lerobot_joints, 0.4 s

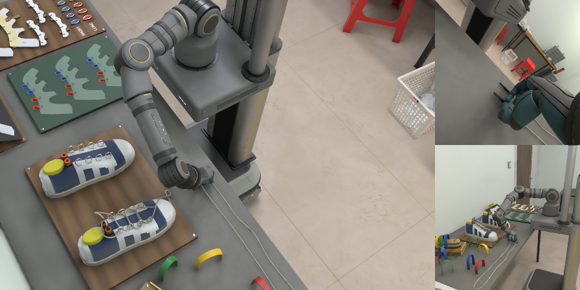R joints -10 83 64 80 142 -73 72, 258 347 805, 0 0 -100, -100 2 0, 0, tips 15 31 89, 16 45 90, 6 37 59. Torso joints 576. Base. Camera 723 892 2103, -38 -41 -83, -82 57 9
{"j1.pos": -9.9, "j2.pos": 82.8, "j3.pos": 63.6, "j4.pos": 80.4, "j5.pos": 141.6, "j6.pos": -72.5, "j7.pos": 72.4, "grip.pos": 0, "thumb_x.pos": 15.1, "thumb_y.pos": 31.1, "thumb_z.pos": 89.5, "index_x.pos": 15.8, "index_y.pos": 45.4, "index_z.pos": 90.4, "middle_x.pos": 5.7, "middle_y.pos": 36.8, "middle_z.pos": 59.1, "t1.pos": 575.8, "forward.pos": 0.0, "left.pos": 0.0, "turn_left.pos": 0.0}

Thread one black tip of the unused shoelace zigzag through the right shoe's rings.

{"j1.pos": 2.8, "j2.pos": 74.1, "j3.pos": 69.9, "j4.pos": 89.8, "j5.pos": 144.8, "j6.pos": -76.0, "j7.pos": 69.9, "grip.pos": 0, "thumb_x.pos": 15.1, "thumb_y.pos": 34.1, "thumb_z.pos": 88.5, "index_x.pos": 16.2, "index_y.pos": 43.4, "index_z.pos": 89.4, "middle_x.pos": 5.7, "middle_y.pos": 36.9, "middle_z.pos": 55.7, "t1.pos": 575.9, "forward.pos": 0.0, "left.pos": 0.0, "turn_left.pos": 0.0}
